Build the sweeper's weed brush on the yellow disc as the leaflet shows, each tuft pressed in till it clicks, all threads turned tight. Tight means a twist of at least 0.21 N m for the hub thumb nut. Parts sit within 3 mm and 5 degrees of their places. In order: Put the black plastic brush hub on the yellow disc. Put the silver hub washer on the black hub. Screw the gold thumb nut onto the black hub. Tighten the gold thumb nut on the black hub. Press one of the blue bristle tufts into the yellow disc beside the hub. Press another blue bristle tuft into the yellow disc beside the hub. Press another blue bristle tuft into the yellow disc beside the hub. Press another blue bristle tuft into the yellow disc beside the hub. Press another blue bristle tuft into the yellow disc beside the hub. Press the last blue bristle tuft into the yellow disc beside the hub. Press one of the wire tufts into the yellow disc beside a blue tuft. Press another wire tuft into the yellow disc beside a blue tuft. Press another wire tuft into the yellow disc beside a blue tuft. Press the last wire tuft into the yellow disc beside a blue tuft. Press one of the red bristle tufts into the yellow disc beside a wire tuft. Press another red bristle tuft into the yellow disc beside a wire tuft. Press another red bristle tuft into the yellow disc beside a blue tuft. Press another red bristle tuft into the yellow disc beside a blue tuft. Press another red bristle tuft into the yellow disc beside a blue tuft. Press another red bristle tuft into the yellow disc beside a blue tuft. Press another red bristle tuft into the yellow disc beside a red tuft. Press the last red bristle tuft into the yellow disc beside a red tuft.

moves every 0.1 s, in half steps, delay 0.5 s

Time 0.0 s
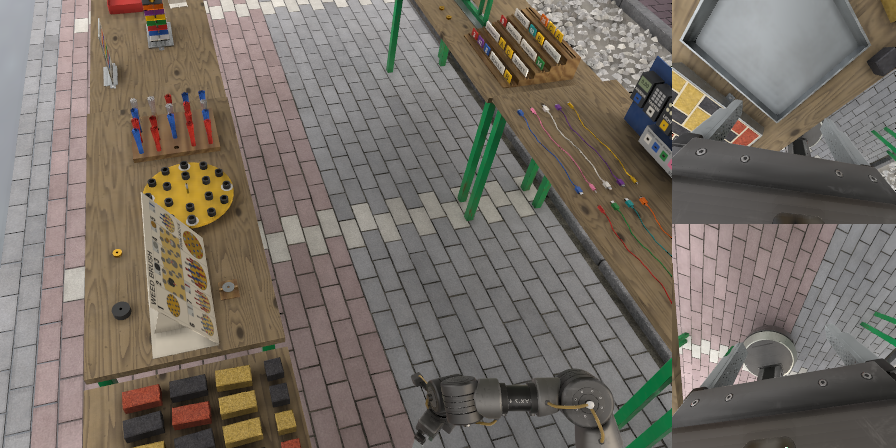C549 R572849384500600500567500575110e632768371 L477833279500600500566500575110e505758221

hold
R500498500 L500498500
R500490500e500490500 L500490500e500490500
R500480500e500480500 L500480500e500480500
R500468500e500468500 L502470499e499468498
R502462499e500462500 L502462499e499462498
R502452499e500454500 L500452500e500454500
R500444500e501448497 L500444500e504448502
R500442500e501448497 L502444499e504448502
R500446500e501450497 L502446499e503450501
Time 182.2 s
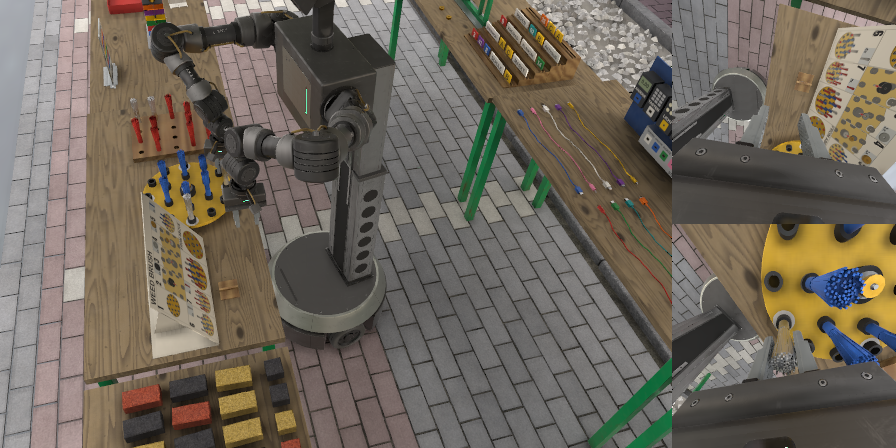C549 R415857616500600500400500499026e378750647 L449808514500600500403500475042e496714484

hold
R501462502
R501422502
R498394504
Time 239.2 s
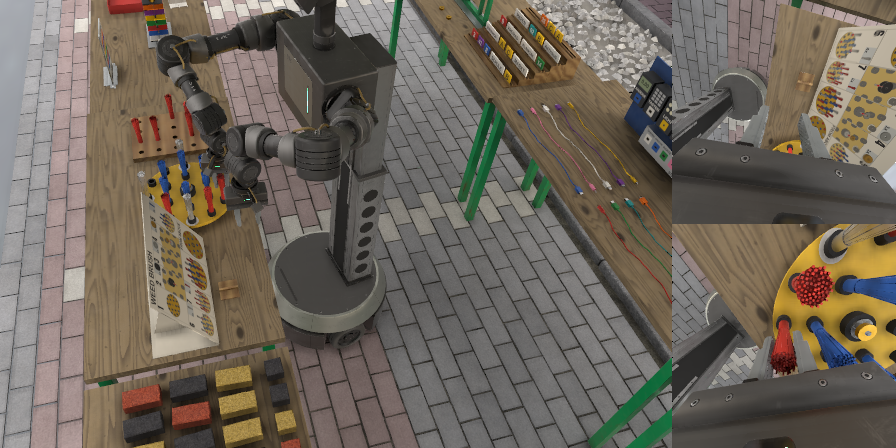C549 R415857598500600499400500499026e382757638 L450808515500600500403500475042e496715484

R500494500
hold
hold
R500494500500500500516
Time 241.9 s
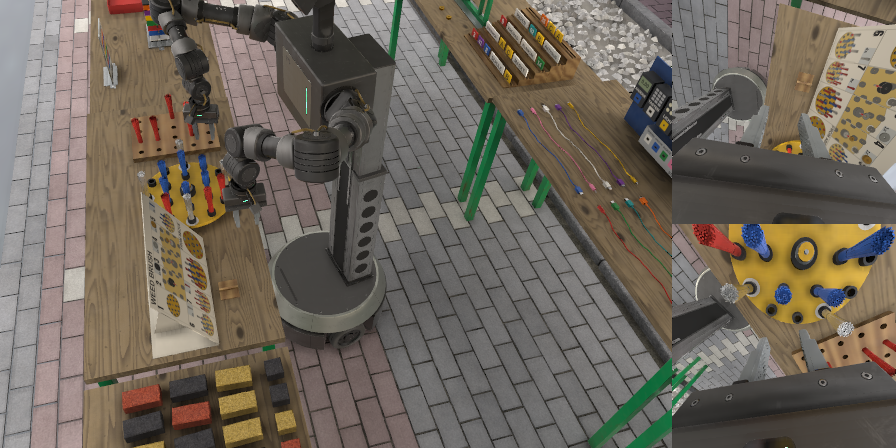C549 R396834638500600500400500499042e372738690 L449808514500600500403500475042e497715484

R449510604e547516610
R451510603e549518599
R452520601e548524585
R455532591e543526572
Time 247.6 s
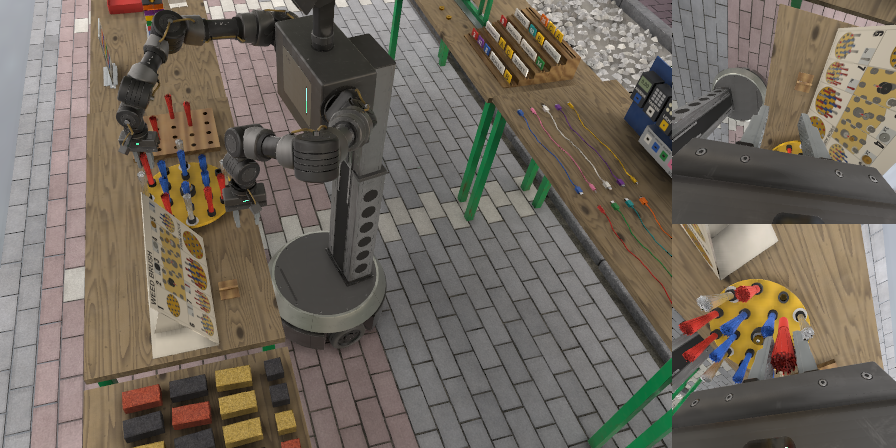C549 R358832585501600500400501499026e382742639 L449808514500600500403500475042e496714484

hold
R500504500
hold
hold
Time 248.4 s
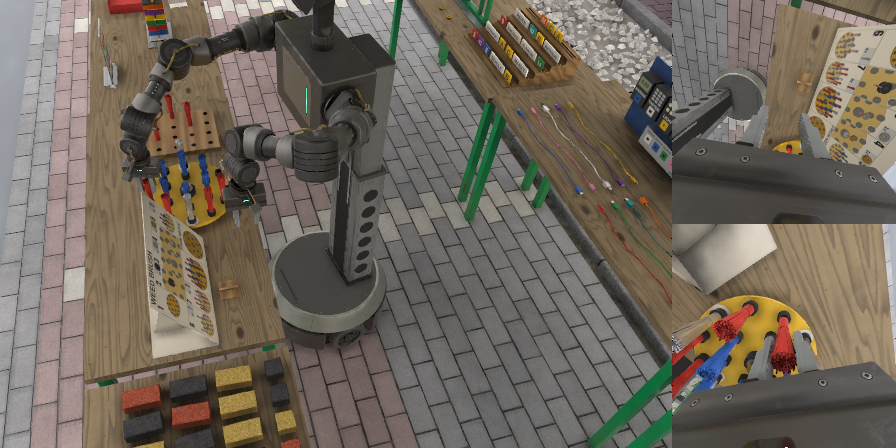C549 R358849582500600500400500499026e385755632 L449808514500600500403500475042e496714484

R501520502
R501522502
R498520501
R498512501
hold
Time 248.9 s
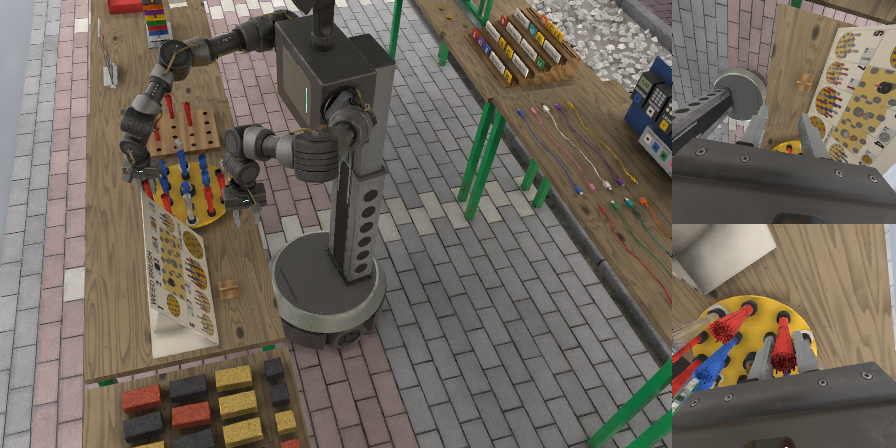C549 R357851582500600500400500499026e385757632 L449808514500600500403500475042e496714484

hold
R500514500
R500526500
R500534500
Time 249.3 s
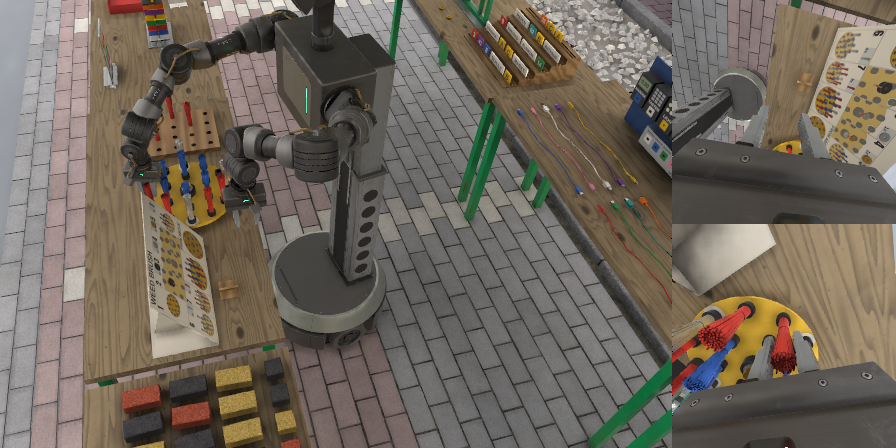C549 R357855582500600500400500499026e385760632 L449808514500600500403500475042e496714484

R500532500
R499536503
hold
R499524503
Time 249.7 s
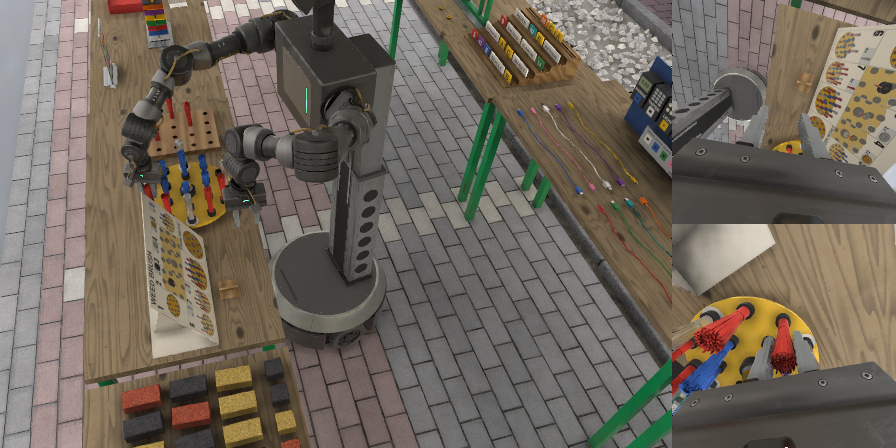C549 R357856582500600500400500499026e386760631 L449808514500600500403500475042e496714484

R499512503
R499504503
R499496503
hold
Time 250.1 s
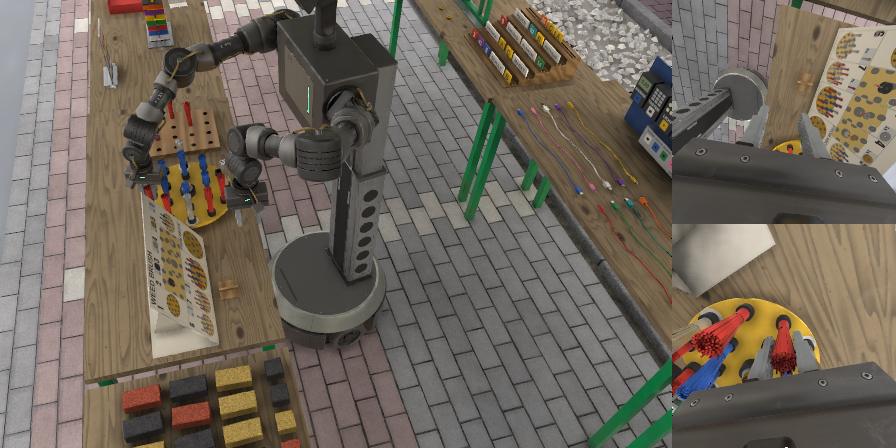C549 R358857582499600499400499499026e386762630 L450807515500600500403500475042e496714484

hold
hold
R499496503501500497516
hold
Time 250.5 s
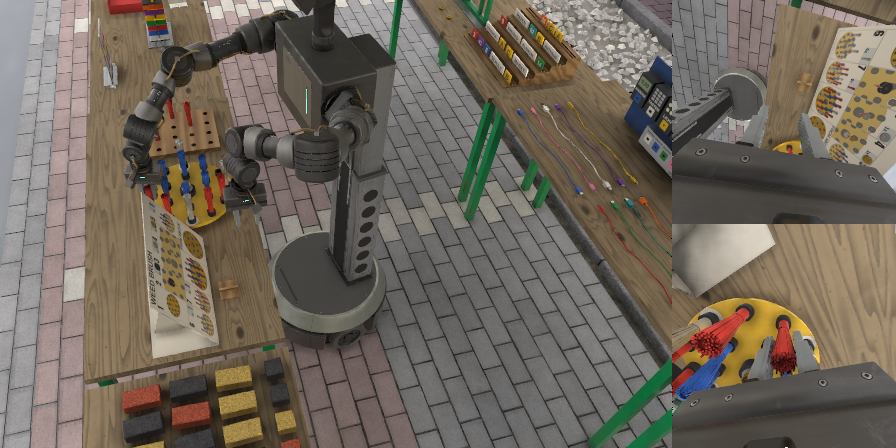C549 R358857582499600499400499499026e385761632 L449808514500600500403500475042e496715484

hold
hold
hold
hold
hold
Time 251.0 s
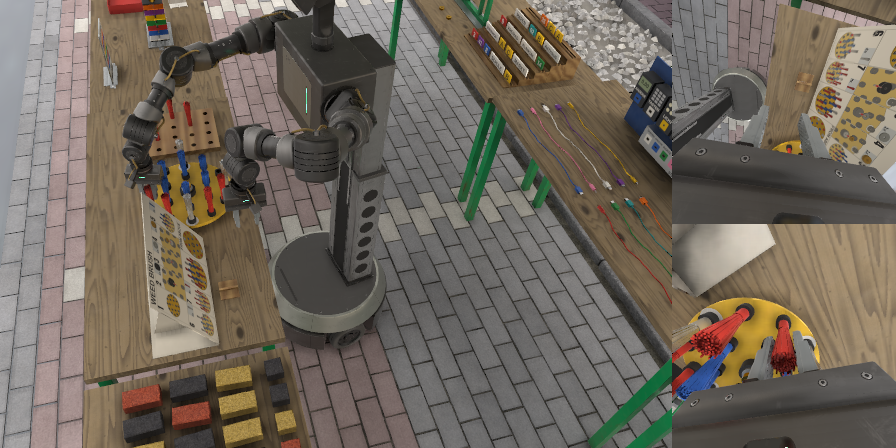C549 R358857582499600500400499499026e385761632 L449808514500600500403500475042e496714484

hold
R500458500
R499416503e489432516
R496386509
R499390524
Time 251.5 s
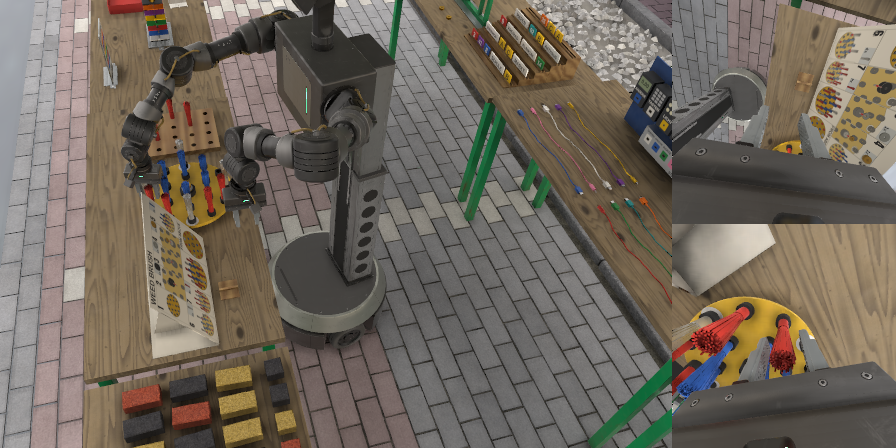C549 R357856582500600500400500499042e386761631 L449808514500600500403500475042e496714484

R491418557500500500500
R481456594
R475490619
R474504625e461488616
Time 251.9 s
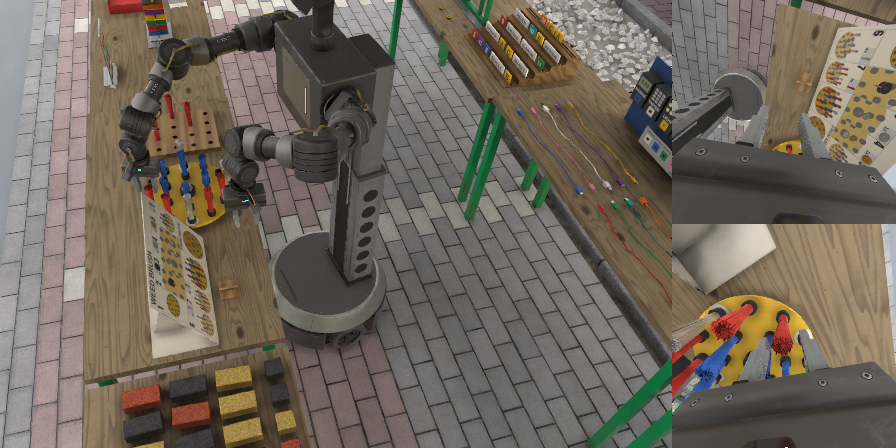C549 R357843583500600500400500499042e384751634 L449808514500600500403500475042e496715484

R476512625e470490615
R477510622
R479510621
R477510622
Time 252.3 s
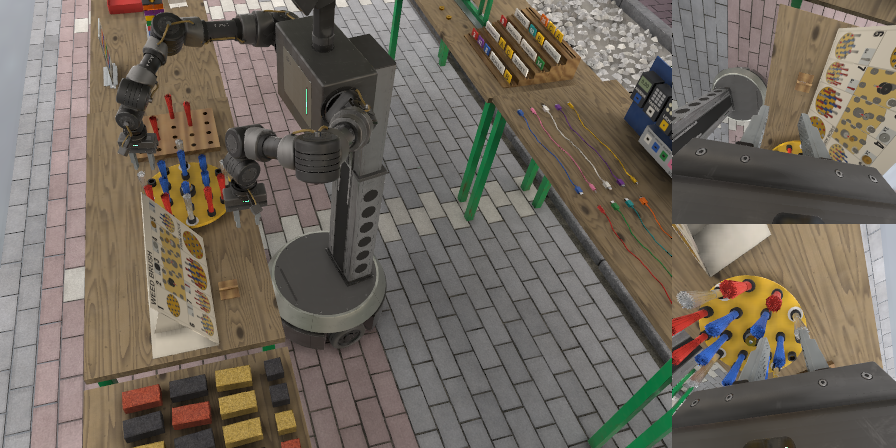C549 R354832598500600500400500499042e377741652 L449808514500600500403500475042e497715484

R477512622
R475512623e503500599
R477512622e508500596
R476510621e513498593
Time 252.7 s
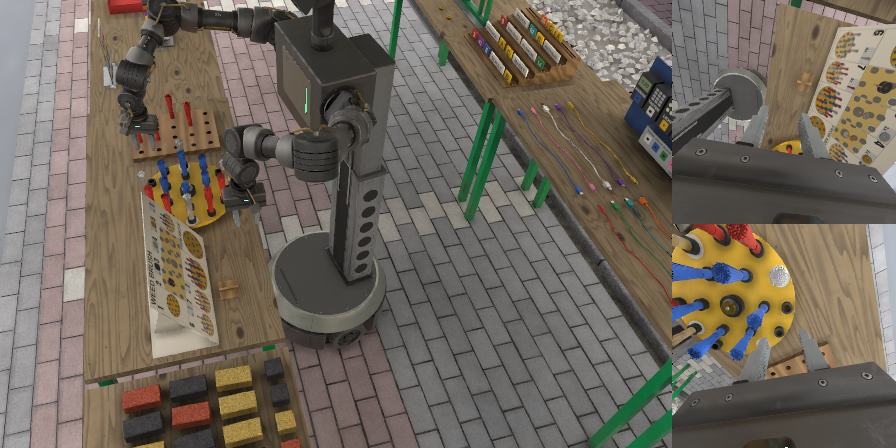C549 R350834623500600500400500499042e372740675 L449808514500600500403500475042e496715484

R476510621
R476512621
R477520618e521528588
R478528612
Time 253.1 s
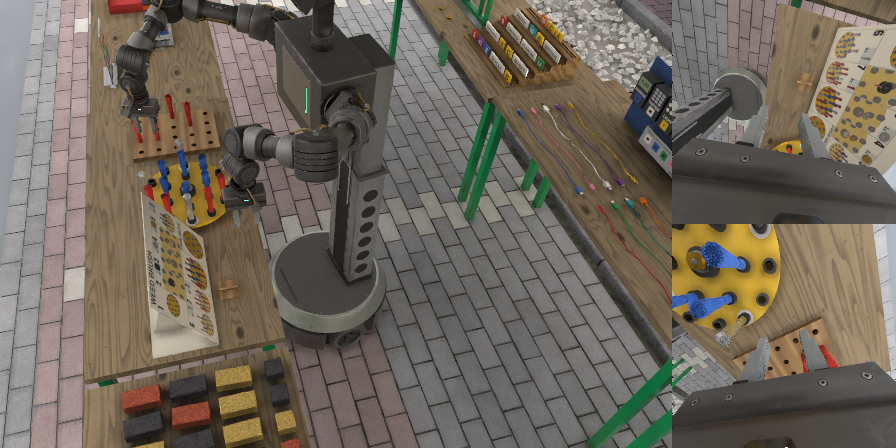C549 R345836647500600500400500499042e372740695 L449808514500600500403500475042e496715484

R484544585
R491552550
R497544518
R498526504
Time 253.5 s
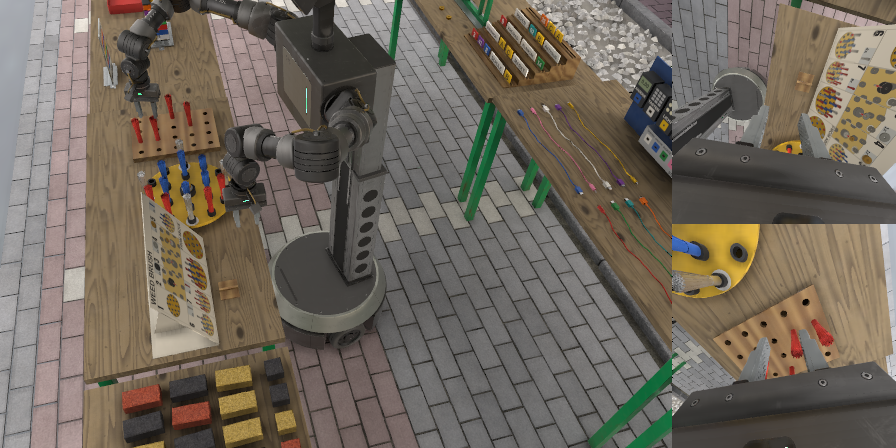C549 R342838668500600500400500499042e375741709 L449808514500600500403500475042e496715484

R499510498
R502504499
hold
hold
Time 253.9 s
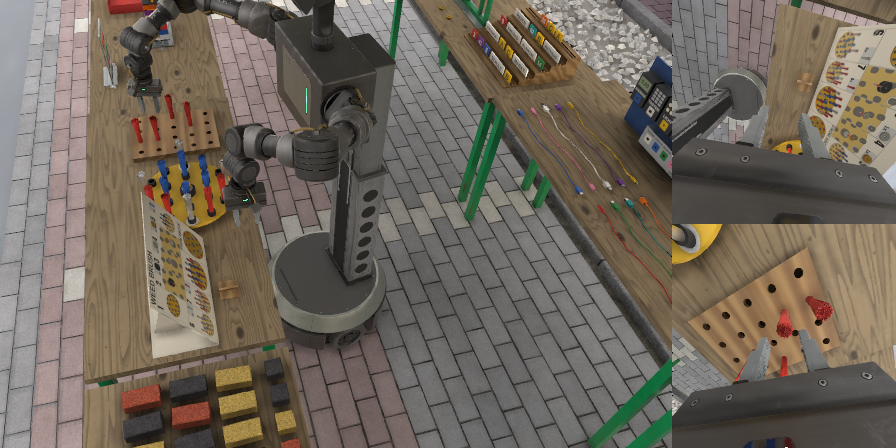C549 R339848683500600500400500499042e378749720 L449808514500600500403500475042e496715484

hold
hold
R502528499
R502558499
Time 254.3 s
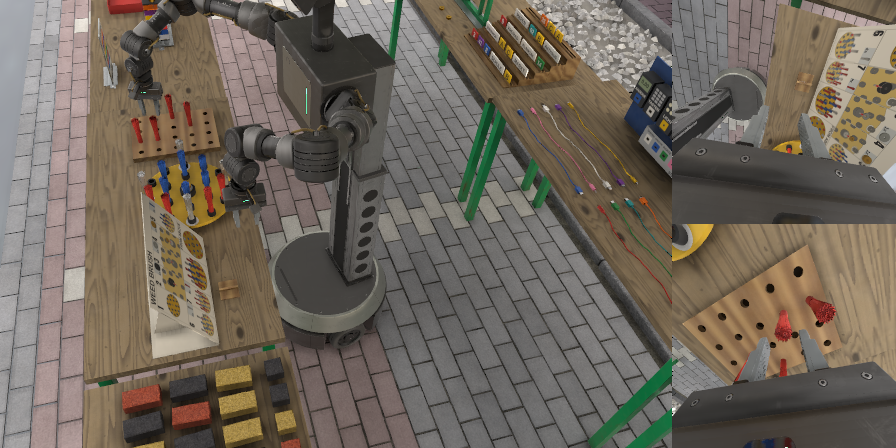C549 R339850683500600500400500499042e378750719 L449808514500600500403500475042e496715484

R501574502
R498566501
R500548500e500540496
R502530499e502528499
Re500512500
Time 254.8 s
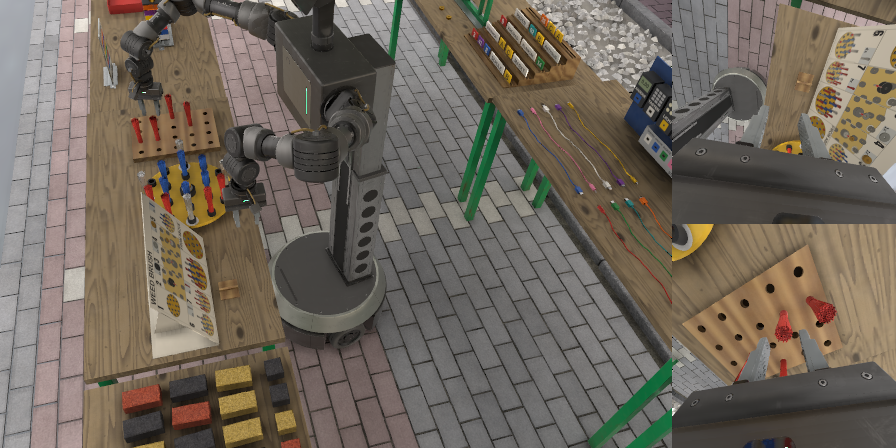C549 R339853683500600500400500499042e377753718 L449808514500600500403500475042e496715484

hold
hold
R500500500500500500471
hold
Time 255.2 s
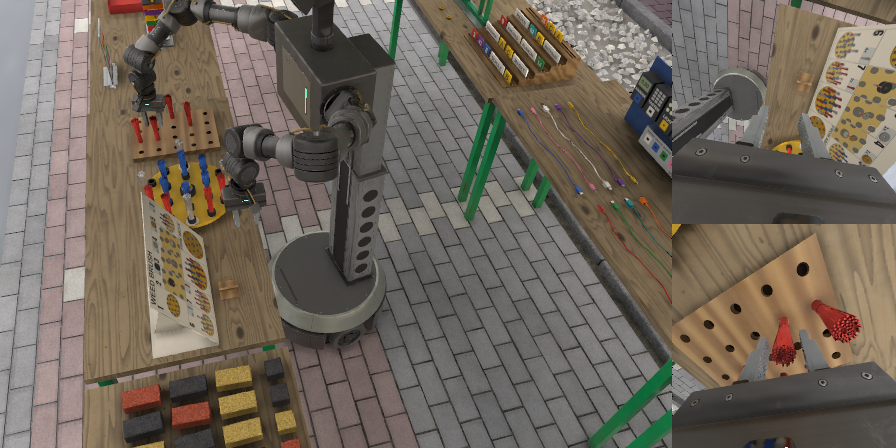C549 R339865683500600500400500499042e377761717 L449808514500600500403500475042e496714484

hold
hold
hold
hold
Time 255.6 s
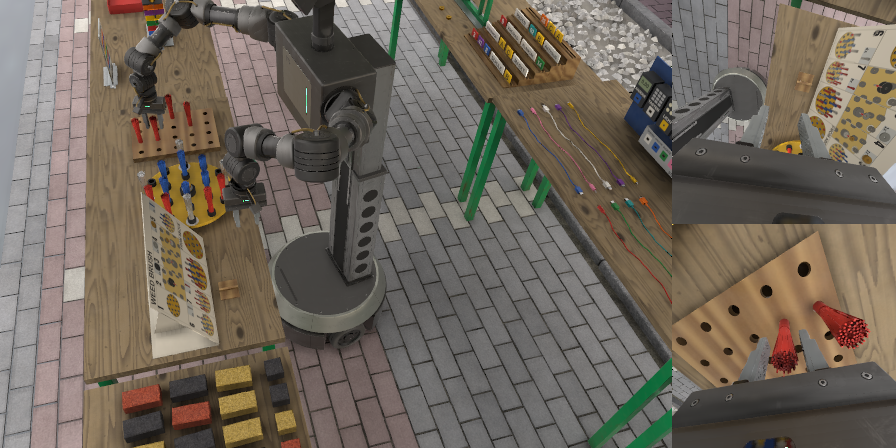C549 R339865683500600500400500499042e377761717 L449808514500600500403500475042e496715484

hold
hold
hold
hold
hold
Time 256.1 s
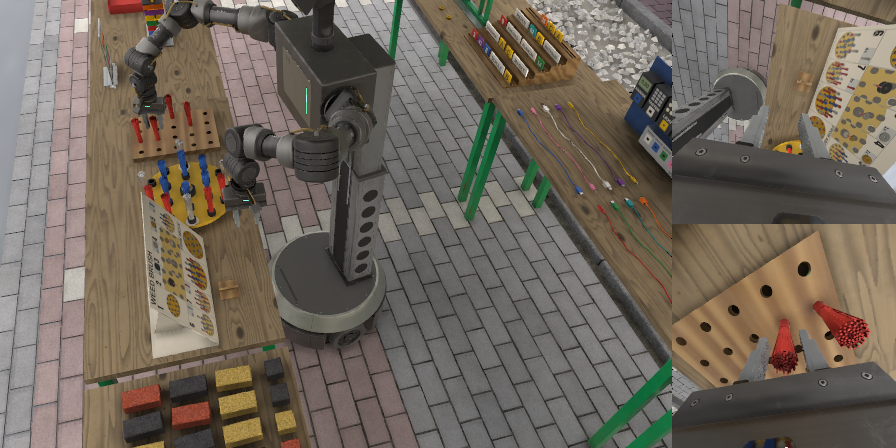C549 R339866683500600500400500499042e377761717 L449808514500600500403500475042e496715484

hold
R505460497
R513422490
R537406472
R566422454
R584442438e502466499
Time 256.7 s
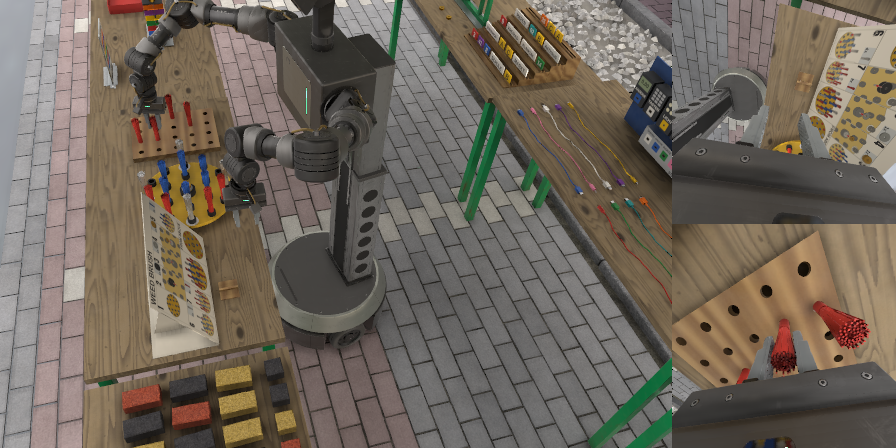C549 R339866683500600500400500499026e377761717 L449808514500600500403500475042e496715484

R591458430e496476486
R596474427e490482473
R599482425
R599484425
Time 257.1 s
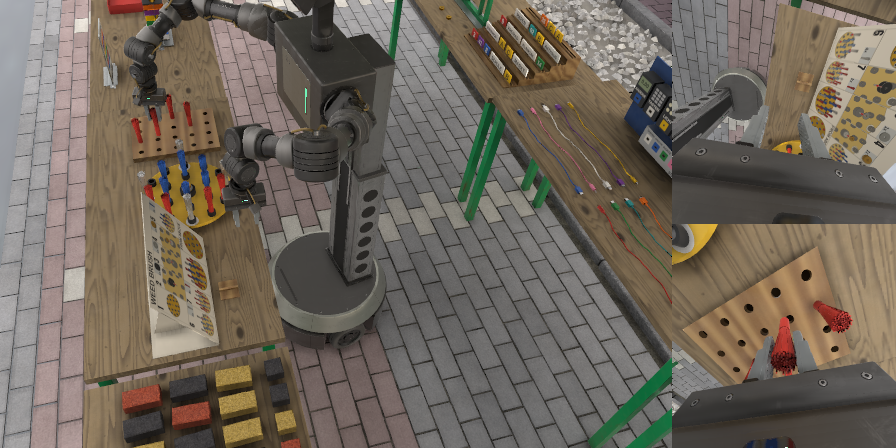C549 R346851678500600500400500499026e378753721 L449808514500600500403500475042e496715484

R600486426
R600484426
R599484425e480484411
R597484426
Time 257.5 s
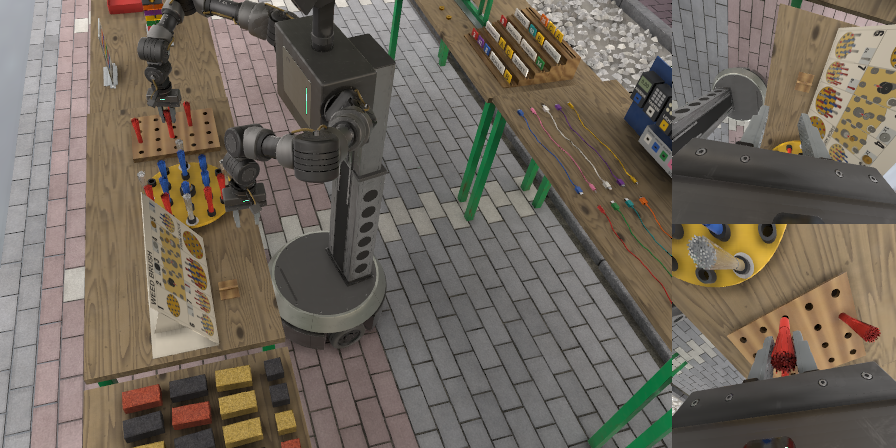C549 R364844664499600500400499499026e377749717 L449808514500600500403500475042e496714484

R597486426
R598496427e494488377
R592512431e502488370
R563534454e504512404
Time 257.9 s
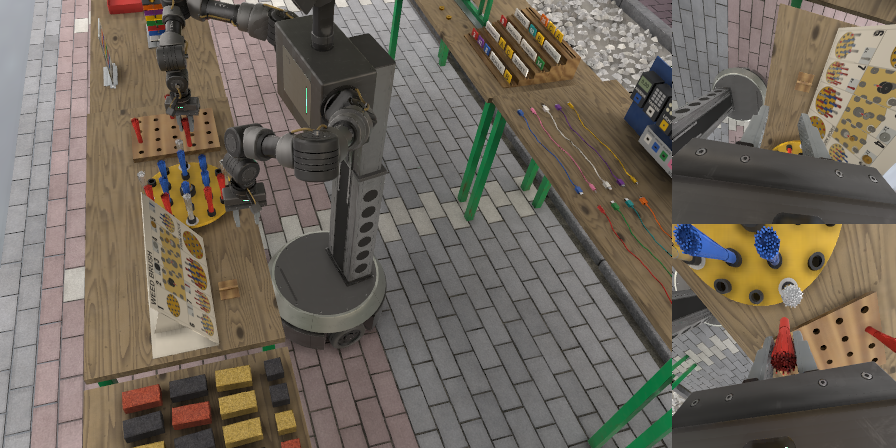C549 R383841649500600500400500499026e373747703 L449808514500600500403500475042e496714484

R535552473e502540442
R512548493
R500528500
R498512504
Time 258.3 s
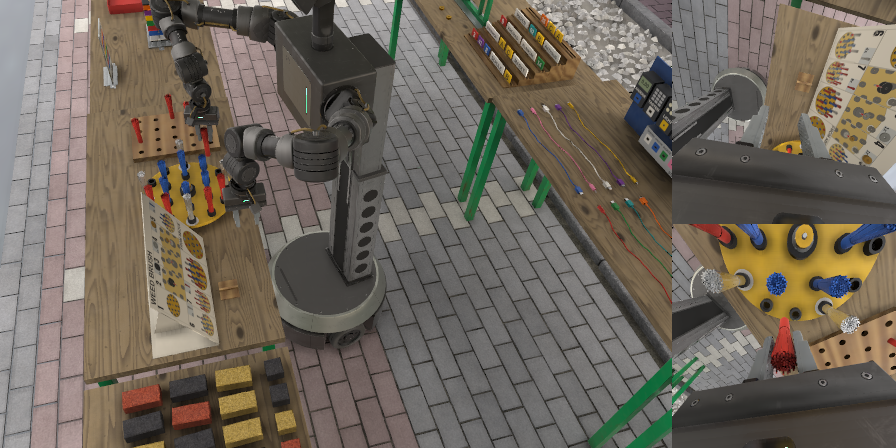C549 R402840634500600500400500499026e371744679 L449808514500600500403500475042e496715484

hold
R502502499
hold
hold
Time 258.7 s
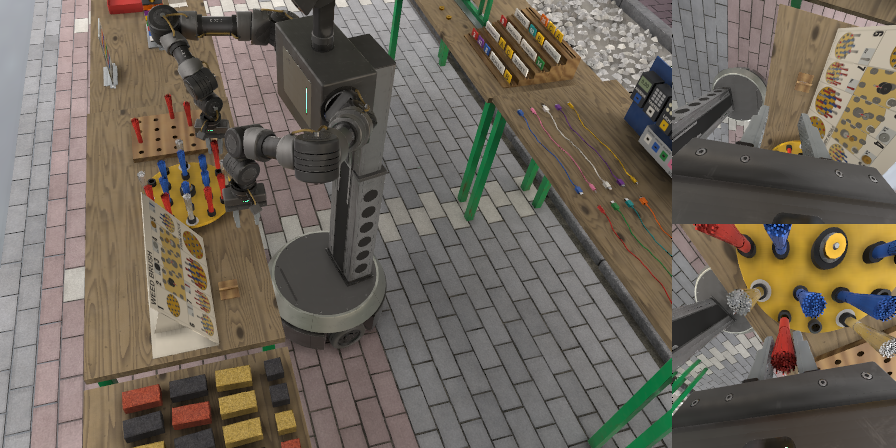C549 R406848631500600500400500499026e371751671 L449808514500600500403500475042e496715484

hold
hold
R500504500
R502510499
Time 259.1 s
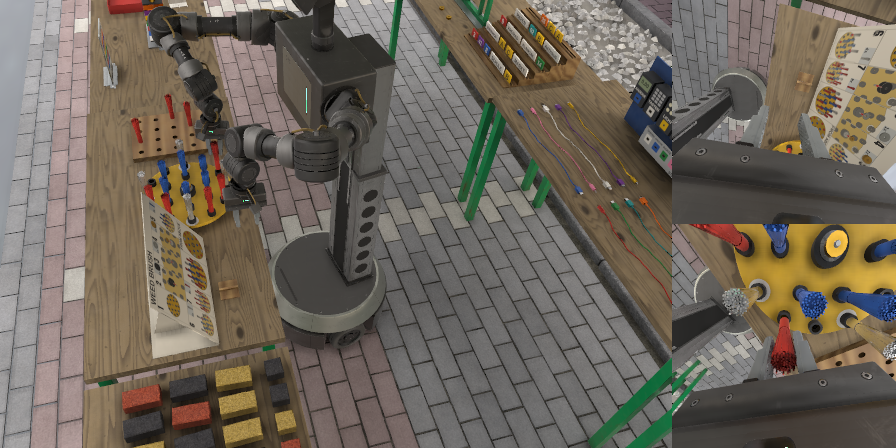C549 R406849631500600500400500499026e371752672 L449808514500600500403500475042e496715484

R503516501
R503520501
R501522502
R500520500
